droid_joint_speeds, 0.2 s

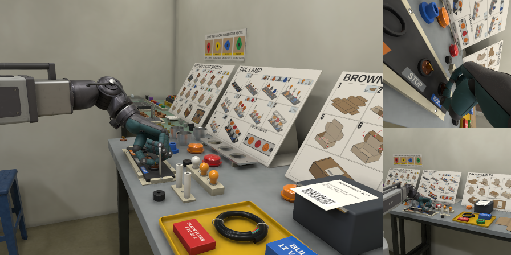R joints -34 90 55 -45 -69 22, 619 223 18, 10 -55 -83, 99 16 1, 0, tips 18 39 103, 21 51 101, 7 33 71, -8 29 65, -17 31 58. Torso joints 510. Base. Camera 638 -459 282, 10 97 -23, 100 -9 3

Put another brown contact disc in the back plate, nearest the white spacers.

[0.00, 0.04, 0.000, 0.01, -0.03, -0.03, 1.00, 0.000, 0.000, 0.000, 0.000, 0.000, 0.000, 0.000, 0.000, 0.000, 0.000, 0.000, 0.000, 0.000, 0.000, 0.000, 0.000, 0.000, 0.000, 0.00]
